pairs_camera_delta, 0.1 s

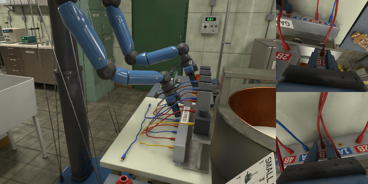R 226 123 1118, 38 90 24, 30 -36 88, 26. L 346 -48 1195, 38 90 22, 31 -35 89, 27. Base. Camera 584, 0 -93 -37

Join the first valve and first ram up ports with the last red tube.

R: position x=+1 y=+1 z=+0 rotation rx=-0.1 ry=+0.2 rz=-0.2 grip=+1 | L: position x=+1 y=+1 z=+0 rotation rx=-0.1 ry=+0.2 rz=-0.4 | base forward=-1 left=+0 turn_left=+0.0
